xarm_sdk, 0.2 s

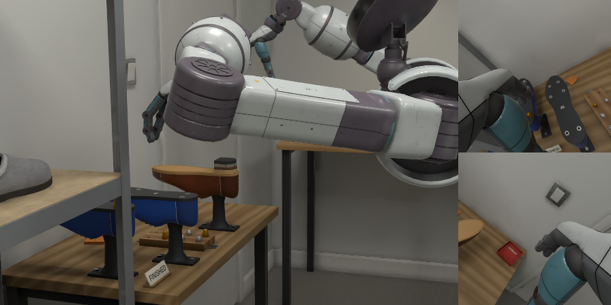R 603 -583 412, 0 0 -100, 100 0 0, 119, tips 21 -14 152, 30 130 154, 6 130 155. L 637 50 326, 0 0 -100, -100 0 0, 119, tips 22 14 152, 30 -130 154, 6 -130 154. Base. Camera 157 1643 567, 22 -96 -17, -97 -22 -1
right.set_servo_cartesian([603.4, -582.8, 412.1, -179.9, 0.1, 90.0])
right.set_gripper_position(850)
right.move_thumb(21.2, -13.6, 151.9)
right.move_index(30.0, 129.5, 153.6)
right.move_middle(5.7, 130.2, 154.5)
left.set_servo_cartesian([637.2, 50.3, 326.1, -180.0, -0.1, -90.0])
left.set_gripper_position(850)
left.move_thumb(21.5, 13.6, 151.9)
left.move_index(29.9, -129.6, 153.6)
left.move_middle(5.8, -130.2, 154.5)
base.move(0.0, 0.0, 0.0)

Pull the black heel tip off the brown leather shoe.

right.set_servo_cartesian([604.1, -583.0, 411.4, -180.0, 0.0, 90.0])
left.set_servo_cartesian([637.9, 50.0, 325.6, -180.0, 0.0, -90.0])
base.move(-11.9, -26.1, 4.3)
